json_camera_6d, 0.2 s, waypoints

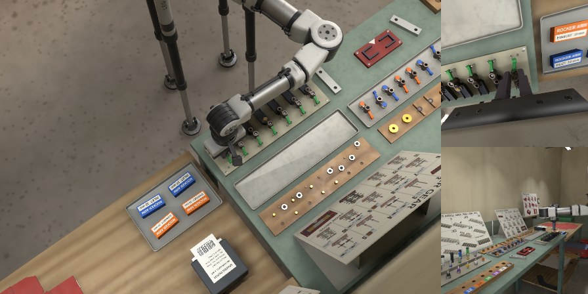R 17 14 1419, 5 37 93, -80 57 -18, 16. Base. Camera 2236, -5 -37 -93
{"arm": {"position": [0.017, 0.014, 1.419], "rotation": [0.595, 0.737, -0.322, -0.802, 0.568, -0.182], "gripper": 0.016}, "base": [0.000, 0.000, 0.000]}

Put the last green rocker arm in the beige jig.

{"arm": {"position": [0.017, 0.019, 1.434], "rotation": [0.585, 0.744, -0.323, -0.810, 0.559, -0.178], "gripper": 0.009}, "base": [0.000, 0.000, 0.000]}
